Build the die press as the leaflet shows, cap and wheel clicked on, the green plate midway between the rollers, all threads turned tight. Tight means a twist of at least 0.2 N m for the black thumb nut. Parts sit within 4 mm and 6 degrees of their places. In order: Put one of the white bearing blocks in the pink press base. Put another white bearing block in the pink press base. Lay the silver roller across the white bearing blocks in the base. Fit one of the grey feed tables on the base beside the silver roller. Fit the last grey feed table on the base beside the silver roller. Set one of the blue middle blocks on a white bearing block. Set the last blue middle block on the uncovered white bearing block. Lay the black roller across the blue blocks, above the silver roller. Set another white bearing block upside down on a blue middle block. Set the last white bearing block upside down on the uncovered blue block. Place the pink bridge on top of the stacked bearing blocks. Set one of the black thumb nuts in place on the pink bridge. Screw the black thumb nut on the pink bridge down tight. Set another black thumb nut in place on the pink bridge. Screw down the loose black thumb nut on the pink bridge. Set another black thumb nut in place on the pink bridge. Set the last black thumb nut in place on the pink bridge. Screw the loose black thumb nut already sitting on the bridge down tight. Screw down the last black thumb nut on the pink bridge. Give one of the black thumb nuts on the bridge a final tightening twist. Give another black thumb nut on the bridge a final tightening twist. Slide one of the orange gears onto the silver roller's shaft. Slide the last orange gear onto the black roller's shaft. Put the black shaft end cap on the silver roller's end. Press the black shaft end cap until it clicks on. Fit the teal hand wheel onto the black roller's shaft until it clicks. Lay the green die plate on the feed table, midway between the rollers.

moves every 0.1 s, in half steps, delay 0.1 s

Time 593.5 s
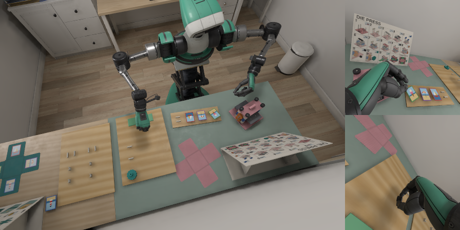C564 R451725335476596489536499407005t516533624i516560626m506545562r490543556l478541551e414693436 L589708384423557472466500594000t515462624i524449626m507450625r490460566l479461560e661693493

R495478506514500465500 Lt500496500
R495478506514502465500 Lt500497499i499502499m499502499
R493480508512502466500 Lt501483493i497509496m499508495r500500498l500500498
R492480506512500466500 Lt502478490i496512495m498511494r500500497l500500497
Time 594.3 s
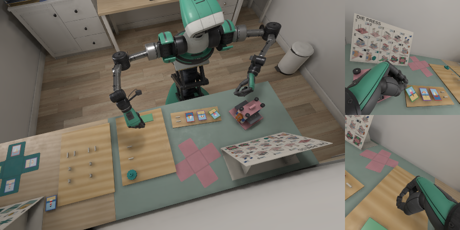C564 R450717339523597508535499406005t516533624i516560626m506545562r490543556l478541551e414693436 L589708384423557472466500594000t515457623i523450625m505452624r490460563l480461556e661693493

R493482508512502466500 Lt500499499r500499498l500499498
R492482506512500466500 Li499502499
R494482505513500468500 Ll500499500
R495486506511500472500
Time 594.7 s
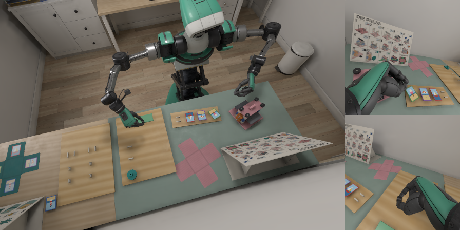C564 R450712340549585518535499406005t515532624i516560626m506545562r490543556l478541551e414693435 L589708384423557472466500594000t515459623i524450625m506451625r490459560l479460554e661693493

R496488505509500478500 Lt500497500m501501499r499499501
R498494504506500485500
hold
R500498500500500497500 Li499502499
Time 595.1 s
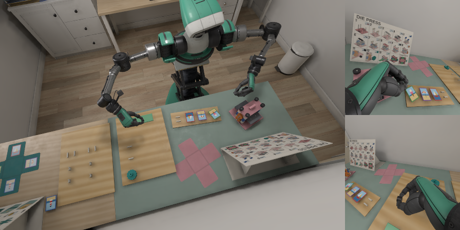C564 R450710341561576522534500406005t515532624i516560626m506545562r490543556l478541551e415693434 L589708384423557472466500594000t515459624i524450625m507451625r490459560l479459555e661693493

R500498500
hold
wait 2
B500503501
B501509502
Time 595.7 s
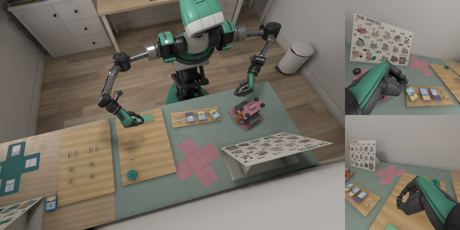C564 R450710341562576522534500406005t515532624i516560626m506545562r490543556l478541551e415693434 L589708384423557472466500594000t515459624i523450625m507451625r490459561l479459555e661693493

B502517505
B504527507
Lt500498499 B505536510
B506544512
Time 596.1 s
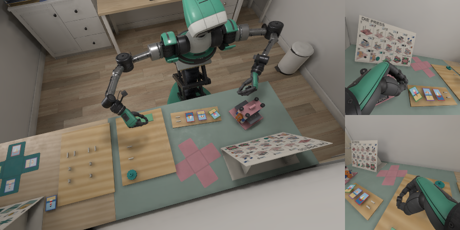C564 R455710341562575523535500406005t515532624i516560626m506545562r490543556l478541551e422693434 L595708385423558472465500594000t515459624i523450625m507451625r490459561l479459555e667693496

B506550514
B506556515
B507561517
B508565518
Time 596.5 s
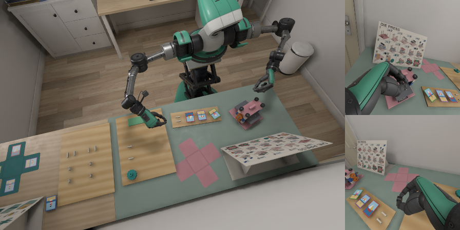C564 R486710341560576526539500408005t515532624i516560626m506545562r490543556l478541551e446693432 L623709391425557468461500592000t515459624i523450625m507451625r490459561l479459555e689693504

B508568519
B508569519
B508569519
B508568519
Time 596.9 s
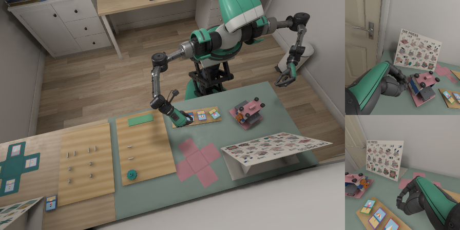C564 R524710343559576529545500410005t515532624i516560626m506545562r490543556l478541551e479693432 L658709401426557464456500590000t515459624i523450625m507451625r490459561l479459555e717693517

Lm499501499 B507565518
B507561517
B506556516
Lm500501500 B506550514
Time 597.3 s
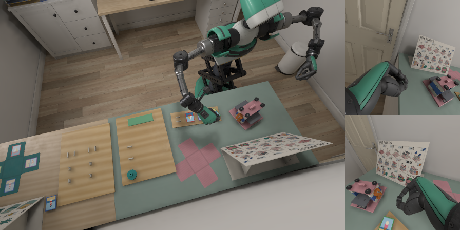C564 R561710347557576532549500413005t515532624i516560626m506545562r490543556l478541551e511693433 L692709412428557460451500587000t515459624i523450625m506451625r490459561l479459555e744693531

B505542512
B505534509
B503526507
B502517505
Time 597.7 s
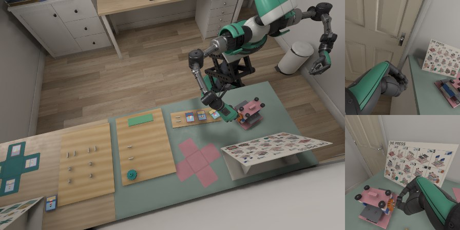C564 R586710351555576534553500415005t515532624i516560626m506545562r490543556l478541551e532693435 L714709421430557457448500585000t515459624i523450625m506451625r490459561l479459555e761693542

B501508503
Lt500497499
hold
hold
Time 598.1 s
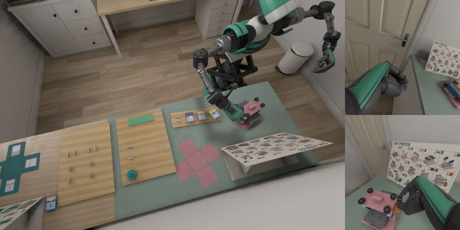C564 R591710352555576535553500415005t515532624i516560626m506545562r490543556l478541551e537693436 L719709423430557457447500585000t515459624i523450625m506451625r490459561l479459555e766693545

hold
hold
R507528502500502503500 L488504494
R510554503498504504500 L468510484
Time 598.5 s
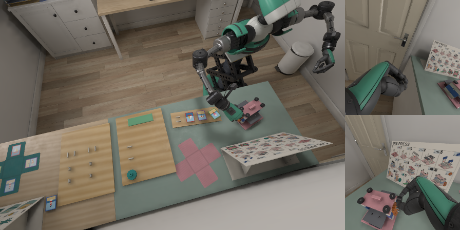C564 R591710352555576535553500415005t515532624i516560626m506545562r490543556l478541551e537693436 L719709423430557457447500585000t515459624i523450625m506451625r490459561l479459555e765693545

R507542502498504504500 L443520473
R503514500 L425526463
L413530457
L408530456e496494401
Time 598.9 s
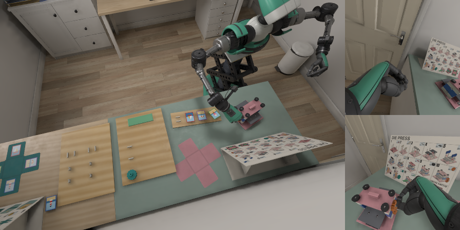C564 R593718352554577533551500414005t515532624i516560626m506545562r490543556l478541551e536695437 L708713418430557457447499585000t515459624i523450625m506451625r490459561l479459555e767691535

L405532456e489494398
L407532455e481504394
L407532455e472512391
L407534455e466522393
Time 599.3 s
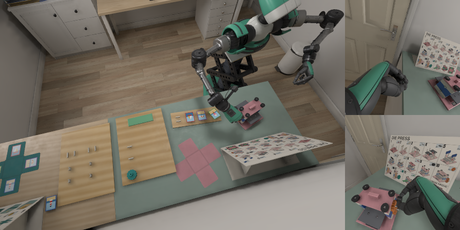C564 R593717352554577533551500414005t515532624i516560626m506545562r490543556l478541551e536694438 L688719408430558457447500585000t515459624i523450625m506451625r490459561l479459555e765690513

L407530455e458524399
L408532456498498501500e449526404
L408530456e441524410
L406534457e434526414
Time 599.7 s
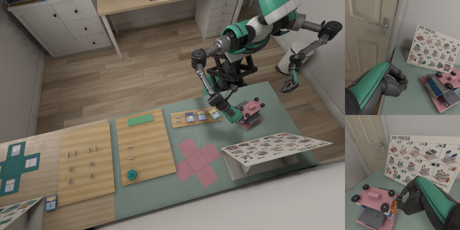C564 R593718352554578533551500414005t515532624i516560626m506545562r490543556l478541551e536695437 L668727398430557457447499585000t515459624i523450625m506451625r490459561l479459555e755695490

L408532456e431526424
L413532457e427526432
L423526463e432522446
L436524470e440520460
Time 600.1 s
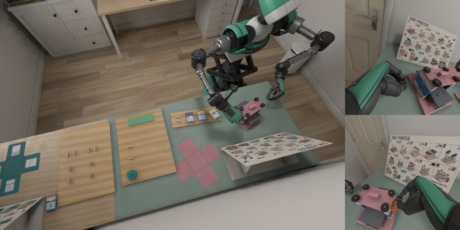C564 R593718352554578533551500414005t515532624i516560626m506545562r490543556l478541551e536695437 L648733388430557457447500585000t515459624i523450625m506451625r490459561l479459555e740700473

L457514479e459512475
L477510489e478506487
L492504496
L500500497
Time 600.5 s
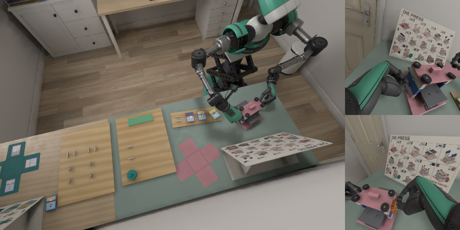C564 R592718352554577533551500414005t515532624i516560626m506545562r490543556l478541551e536695437 L638738383430557456447500585000t515459624i523450625m506451625r490459561l479459555e731703467

hold
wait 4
R498500501
hold
hold
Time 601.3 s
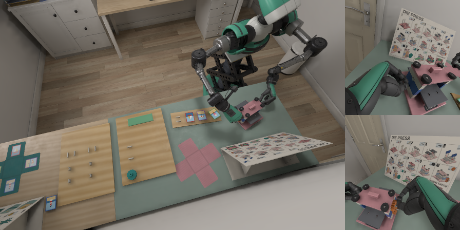C564 R592718352554577533551500414005t515532624i516560626m506545562r490543556l478541551e536695437 L638738383431557456446500584000t515459624i523450625m506451625r490459561l479459555e730703467

R500498500
hold
R500502500
R500516500
R498534501
R497558500499498498500
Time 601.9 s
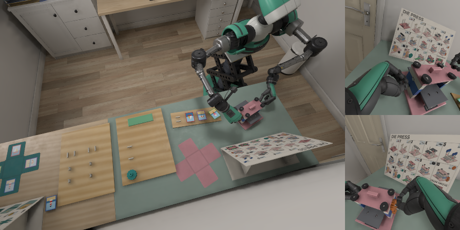C564 R592720352554578533552500414005t515532624i516560626m506545562r490543556l478541551e536695437 L638738383431557456446500584000t515459624i523450625m506451625r490459561l479459555e730703467

R496580498
R496586498502498499500
R497578500t501511497i502489496
R500554500t501513496i502487495
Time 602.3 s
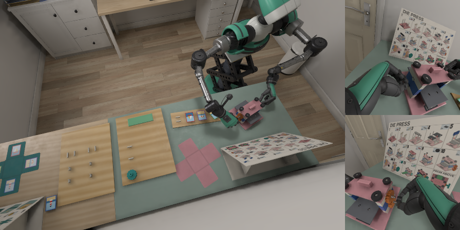C564 R592737352554577534553500415005t515532624i516560626m506545562r490543556l478541551e536697437 L638738383431557456446500584000t515459624i523450625m506451625r490459561l479459555e730703467

R498530501t501511497i502489496
Rt501509498i501492497
R500502500
hold
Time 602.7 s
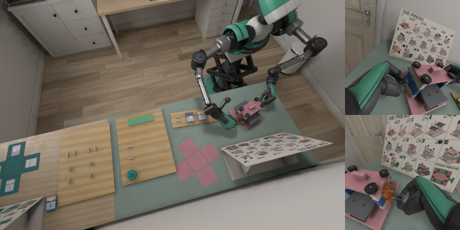C564 R591743352554577534553500415005t515532624i516559625m506545562r490543556l478541551e536698437 L638738383431557456446500584000t515459624i523450625m506451625r490459561l479459555e730703467

hold
hold
R502498503
R504498505
R505498504497500500500
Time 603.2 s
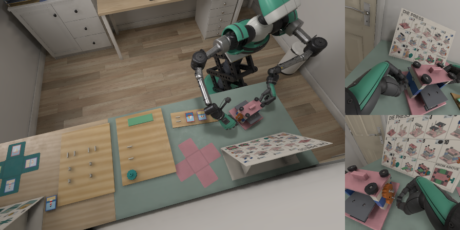C564 R592743352554577534553500415005t515532625i516559625m506545562r490543556l478541551e536698437 L638738383431557456446500584000t515459624i523450625m506451625r490459561l479459555e730703467

R505496504
R506498505
R508500504
R508500504
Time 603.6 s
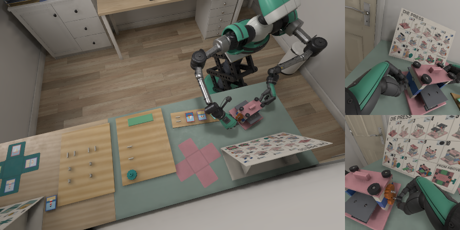C564 R593742353554577533553499415005t515532625i516559625m506545562r490543556l478541551e535698438 L638738383431557456446500584000t515459624i523450625m506451625r490459561l479459555e730703467

R509500506
R508500507
R508498507
hold
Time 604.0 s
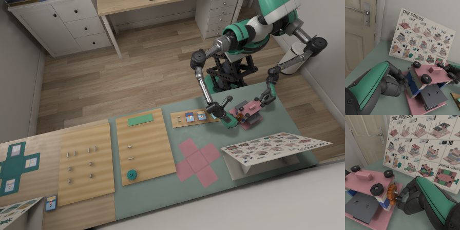C564 R595743354554577533553499415005t515532625i516559625m506545562r490543556l478541551e535698438 L638738383431557456446500584000t515459624i523450625m506451625r490459561l479459555e730703467

hold
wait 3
R503500500
R504500502502500499500
R504500502
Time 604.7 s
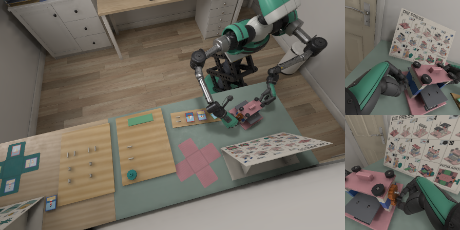C564 R595743354554577533553499415005t515532625i516559625m506545562r490543556l478541551e535698439 L638738383431557456446500584000t515459624i523450625m506451625r490459561l479459555e730703467

Rt502507498i501494498
Rt500502499i500498499
Rt500499500i500501500
Rt500499500i500501500
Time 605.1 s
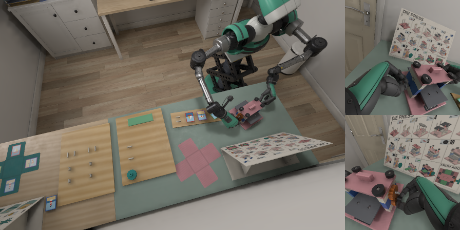C564 R596743354555577534553499415005t515532625i516559625m506545562r490543556l478541551e535698438 L638738383431557456447500584000t515459624i523450625m506451625r490459561l479459555e730703467

R501498502t500498500i500502500
Rt500498500i499502500
Rt500495500i499506500m500500502r500499501l500499501
Rt500494500i499507500r500499502l501498503
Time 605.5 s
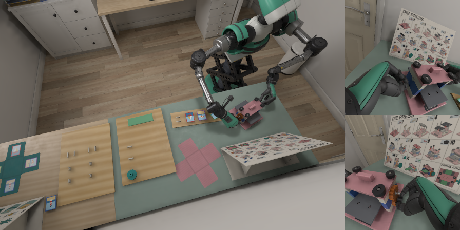C564 R596743355555577534553499415009t514529625i515562625m506545562r490543556l478541551e535698438 L638738383431557456446500584000t515459624i523450625m506451625r490459561l479459555e730703467

Ri500506500m500499507r500498506l501498505
Rm500499504r500499504
Ri500502500m500499507r500499506
Rm500500505r500499505l500500502
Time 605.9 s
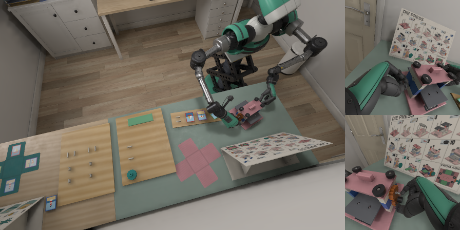C564 R596743355555577534553499415018t514524625i515569625m506544568r490541561l479539556e535698439 L638738383431557456446500584000t515459624i523450625m506451625r490459561l479459555e730703467

Rm500500505
R497500500l500500502
R492500496m500500502r500500501l500500502
R486498491
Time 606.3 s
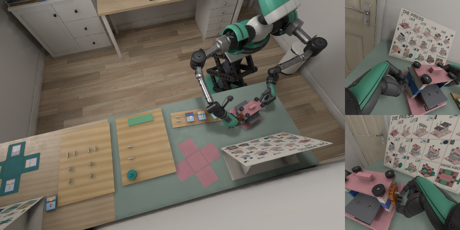C564 R596743354555577534553499415018t514524625i515570625m506543573r490540565l478539557e535698438 L638738383431557456446500584000t515459624i523450625m506451625r490459561l479459555e730703467

R482498489l500500502
R478500491503500498500
R479502495507500492500
R482504506511500484500
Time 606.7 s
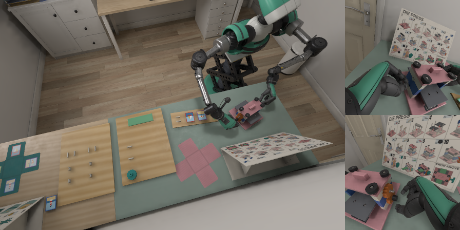C564 R591743352556575535553500415018t514524625i515570625m506543574r490540566l478539560e536698437 L638738383431557456446500584000t515459624i523450625m506451625r490459561l479459555e730703467

R485506514512500479500
R488504514513500478500
R491504514513500480500
R494504512509500486500
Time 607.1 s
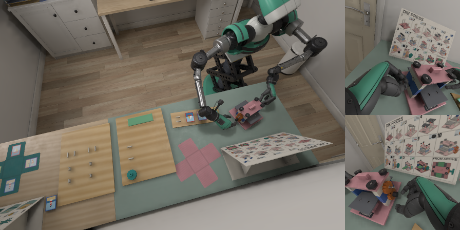C564 R589743354565564540553500415018t514524625i515570625m506543574r490540566l478539560e536699436 L638738383431557456446500584000t515459624i523450625m506451625r490459561l479459555e730703467

R498502507506500491500
R500500503
hold
hold
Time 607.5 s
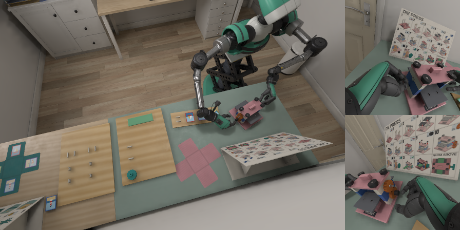C564 R588744356569557543553500415018t514524625i515570625m506543574r490540566l478539560e537700436 L638738383431557456446500584000t515459624i523450625m506451625r490459561l479459555e730703467

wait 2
R502498503
R505500506
R508500507500498500500
R510500507
R513500508 L496500498
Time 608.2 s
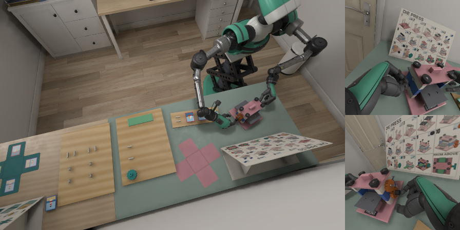C564 R589744357569557544553500415018t514524625i515570625m506543574r490540566l478539560e536700437 L638738383431557456446500584000t515459624i523450625m506451625r490459561l479459555e730703467

R514500509 L492500493
R517500513 L488502491
R521500515 L487502490
R524498515i501499501 L490500493501502502500
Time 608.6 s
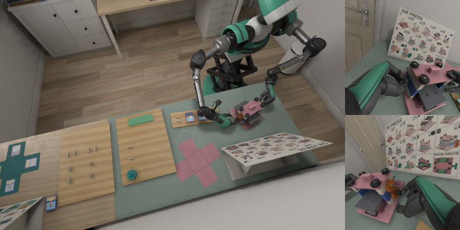C564 R590744358570557543552500415018t514524625i514571625m506543574r490540566l478539560e535700438 L636738381431557456447500585000t515459624i523450625m506451625r490459561l479459555e728704466

R525498517i501498501 L490498497
R527500517 L484498499
R527500517i502497501
R527500517 L480498503t501497499
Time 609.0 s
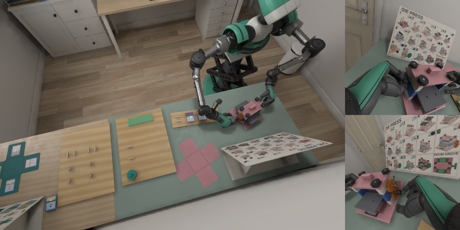C564 R590743358570558541551500414019t514524625i514571625m506543574r490540566l478539560e534700439 L636738380431557456446499584000t514460624i522452624m506451625r490459561l479459555e727704465

Ri502497500 Li501499501
hold
Lt501497499
hold
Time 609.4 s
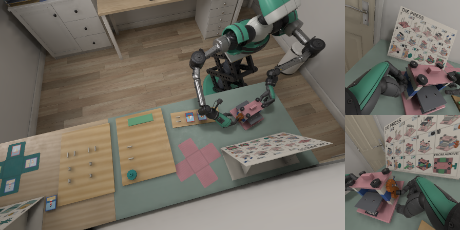C564 R591743358570558541550500413019t514524625i514571625m506543574r490540566l478539560e534700440 L636738380431557456446499584000t514460624i522453625m506451625r490459561l479459555e727704465

Ri503496500 Li501498500
hold
Lt500497499
Ri503496500
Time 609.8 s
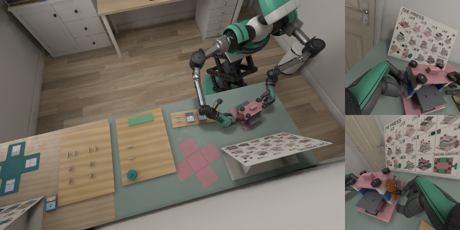C564 R591743358570558541550500413019t514524625i514571625m506543574r490540566l478539560e534700440 L636738379431557456445499584000t514460624i523452624m506451625r490459561l479459555e727704465

R527500520 L471498504i501500501m500503500
R531500522i503495501 L466498505t500498499
R535500524 L461498504m500502499
R538500524 L458496504498506501500
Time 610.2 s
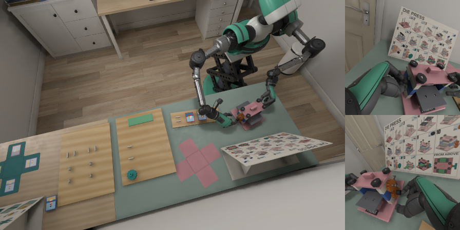C564 R591743358570559540550500413019t514524625i514571625m506543574r490540566l478539560e534700440 L637738379431557455445499583000t514461624i523452625m506452625r490459561l479459555e727704465

R500498503500500500500t501501500i504494500 L500498503500500500500m500501499
hold
Li501499500m500499500
Ri500502500
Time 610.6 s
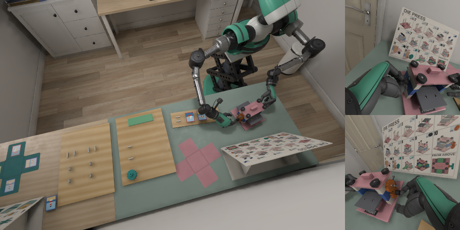C564 R591743358571559538548500412016t515524625i517566626m506543574r490540566l478539560e533700441 L637738379432557455444499583000t515461624i524451625m506452625r490459561l479459555e727705465

L496500501
Ri499502500
Ri499502500
Ri498502500 L495500504i501500500m500502499
R501502502502496499500i498503500 L492500503500502500500i501500500
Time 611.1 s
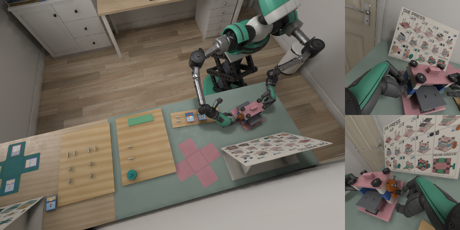C564 R591743358571559539549500413016t515524625i516567625m506543574r490540566l478539560e533700441 L637738379432558455444499583000t515461624i523452625m506451625r490459561l479459555e727705465

R500502500502494499500 L491500504500504500500i500500499
R500504500502494499500i499503500 L488500507t500497499
R500504500500494497500 L486500508498504501500
R499504498500494497500 L487500510498506501500i499500500m500500499
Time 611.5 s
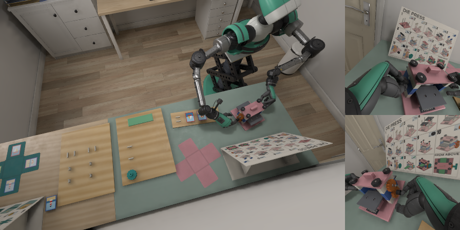C564 R591743358570558542551500414016t515524625i515568625m506544574r490540566l478539560e535700439 L637738379432558455445499583000t515461624i524451625m506452625r490459561l479459555e727705465

R496502498500494500500i500503500 L488500511
R492502496500496500500 L496498511
R488500494 L503496510m500501500e508490504
R490500493i500499500 L508496507m500501500
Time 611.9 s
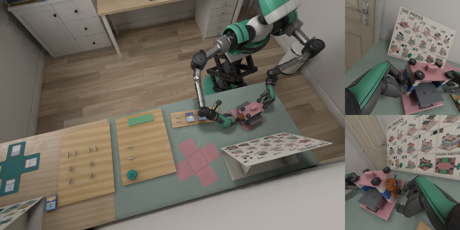C564 R590744358569557544554499416018t515524625i515571625m506544574r490540566l478539560e536700437 L636738381430557457447499585000t515460623i523452625m506451624r490459561l479459555e728706466

R491498494 L508496504
L507500502
hold
R500500500
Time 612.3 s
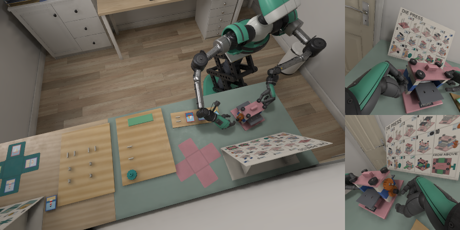C564 R588744356569557544554499416017t515524625i515570625m506543574r490540566l478539560e537700436 L637738382430557457447499585000t515460623i523452625m506451625r490459561l479459555e729704466

hold
hold
R510498493500504503500
R520498487496510505500
R532496489496512505500
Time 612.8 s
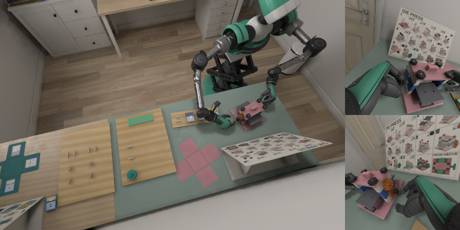C564 R589744356569558544553500415017t515524625i515570625m506543574r490540566l478539560e537700436 L637738382430557457447499585000t515460623i523452625m506451625r490459561l479459555e730704467

R535496494496510505500
R527496500498506504500i500499500
R518498504t500503500i500498500
R511500504t500505500i500496500
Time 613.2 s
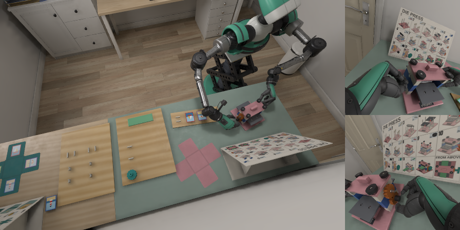C564 R595743354570561538548500412017t515524625i515570625m506543574r490540566l478539560e536700437 L637738382430557457447499585000t515460623i523452625m506451625r490459561l479459555e730704467

R505500504t500505500
Rt500505500i500496500
Rt500504500i500496500
Rt499504500i500496500
